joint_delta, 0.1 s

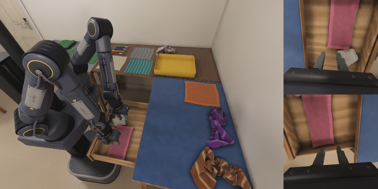R joints -34 47 -30 131 -10 2 -65, 356 -156 864, 15 0 -99, 99 -7 15, 33. L joints -27 53 4 118 -67 27 -1, 369 10 865, 15 -1 -99, -99 7 -15, 33. Torso joints 576. Base. Camera 584 -453 1589, -13 68 -72, 99 13 -5

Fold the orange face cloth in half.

R498502500498501502501500 L503499499501499498498500 B522524500
